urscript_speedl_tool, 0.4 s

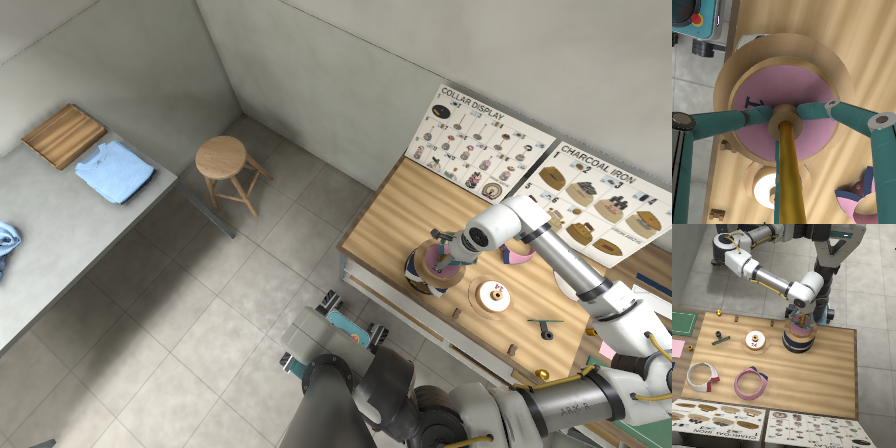R 327 852 213, 1 100 2, 77 -2 64, 26, tips 0 -18 199, 18 9 199, -17 8 199. Base. Camera 1037, 0 93 36, 100 1 0

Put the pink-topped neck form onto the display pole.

speedl(in_tool([0.000, 0.000, 0.000, 0.00, 0.00, 0.00]), a=5)
rq_move(205)
set_thumb([-0.001, -0.035, 0.007])
set_index([0.042, 0.027, 0.013])
set_middle([-0.040, 0.026, 0.012])
set_base([0.000, 0.000, 0.000])
